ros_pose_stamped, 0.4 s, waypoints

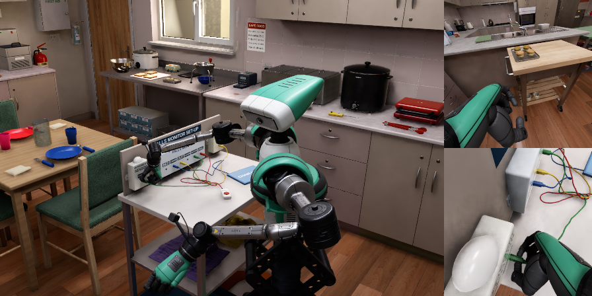R 633 -429 67, 63 11 -77, -53 -66 -53, 2, tips 16 35 106, 18 58 109, 7 45 62, -10 43 56, -22 42 51. L 418 436 165, 44 -26 -86, -50 -86 0, 13, tips 17 -27 107, 17 -67 108, 7 -44 74, -10 -41 66, -21 -39 60. Base. Camera 192 1443 998, 3 -93 -37, -100 -3 1
right_pose: {position: {x: 0.6334, y: -0.4289, z: 0.0665}, orientation: {x: -0.867, y: 0.367, z: -0.284, w: 0.183}}
right_gripper: {position: 0.0019}
right_thumb: {thumb_x: 0.0161, thumb_y: 0.0347, thumb_z: 0.1060}
right_index: {index_x: 0.0182, index_y: 0.0577, index_z: 0.1086}
right_middle: {middle_x: 0.0067, middle_y: 0.0454, middle_z: 0.0619}
right_ring: {ring_x: -0.0099, ring_y: 0.0430, ring_z: 0.0555}
right_little: {little_x: -0.0219, little_y: 0.0417, little_z: 0.0506}
left_pose: {position: {x: 0.4182, y: 0.4357, z: 0.1650}, orientation: {x: 0.931, y: -0.251, z: 0.255, w: 0.069}}
left_gripper: {position: 0.0134}
left_thumb: {thumb_x: 0.0169, thumb_y: -0.0270, thumb_z: 0.1066}
left_index: {index_x: 0.0173, index_y: -0.0668, index_z: 0.1078}
left_middle: {middle_x: 0.0065, middle_y: -0.0440, middle_z: 0.0741}
left_ring: {ring_x: -0.0100, ring_y: -0.0406, ring_z: 0.0657}
left_little: {little_x: -0.0214, little_y: -0.0391, little_z: 0.0596}
base: {forward: 0.0000, left: 0.0000, turn_left: 0.000}

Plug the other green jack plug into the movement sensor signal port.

right_pose: {position: {x: 0.6343, y: -0.4290, z: 0.0671}, orientation: {x: -0.867, y: 0.367, z: -0.284, w: 0.183}}
right_gripper: {position: 0.0047}
right_thumb: {thumb_x: 0.0154, thumb_y: 0.0324, thumb_z: 0.1060}
right_index: {index_x: 0.0183, index_y: 0.0590, index_z: 0.1087}
right_middle: {middle_x: 0.0068, middle_y: 0.0454, middle_z: 0.0631}
right_ring: {ring_x: -0.0100, ring_y: 0.0425, ring_z: 0.0559}
right_little: {little_x: -0.0214, little_y: 0.0414, little_z: 0.0513}
left_pose: {position: {x: 0.4182, y: 0.4360, z: 0.1648}, orientation: {x: 0.931, y: -0.251, z: 0.255, w: 0.069}}
left_gripper: {position: 0.0129}
left_thumb: {thumb_x: 0.0169, thumb_y: -0.0271, thumb_z: 0.1066}
left_index: {index_x: 0.0179, index_y: -0.0665, index_z: 0.1077}
left_middle: {middle_x: 0.0065, middle_y: -0.0438, middle_z: 0.0737}
left_ring: {ring_x: -0.0101, ring_y: -0.0407, ring_z: 0.0654}
left_little: {little_x: -0.0212, little_y: -0.0392, little_z: 0.0597}
base: {forward: -0.0001, left: 0.0001, turn_left: 0.000}
